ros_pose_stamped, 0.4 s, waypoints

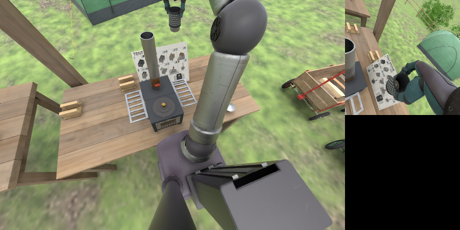R 618 -87 534, 0 0 -100, 82 58 0, 50, tips 15 14 124, 24 79 125, 6 80 125, -10 43 56, -22 42 51. Base. Camera 1 133 802, 41 -14 -90, -32 -95 0
pose: {position: {x: 0.6181, y: -0.0873, z: 0.5344}, orientation: {x: 0.460, y: 0.888, z: -0.001, w: 0.002}}
gripper: {position: 0.0501}
thumb: {thumb_x: 0.0150, thumb_y: 0.0142, thumb_z: 0.1243}
index: {index_x: 0.0238, index_y: 0.0791, index_z: 0.1254}
middle: {middle_x: 0.0057, middle_y: 0.0795, middle_z: 0.1253}
ring: {ring_x: -0.0104, ring_y: 0.0430, ring_z: 0.0561}
little: {little_x: -0.0220, little_y: 0.0420, little_z: 0.0513}
base: {forward: 0.0000, left: 0.0000, turn_left: 0.000}

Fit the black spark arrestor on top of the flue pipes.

pose: {position: {x: 0.5388, y: 0.0317, z: 0.6118}, orientation: {x: 0.312, y: 0.950, z: 0.001, w: -0.002}}
gripper: {position: 0.0354}
thumb: {thumb_x: 0.0174, thumb_y: 0.0435, thumb_z: 0.1182}
index: {index_x: 0.0229, index_y: 0.0634, index_z: 0.1230}
middle: {middle_x: 0.0063, middle_y: 0.0649, middle_z: 0.1221}
ring: {ring_x: -0.0105, ring_y: 0.0434, ring_z: 0.0559}
little: {little_x: -0.0216, little_y: 0.0419, little_z: 0.0513}
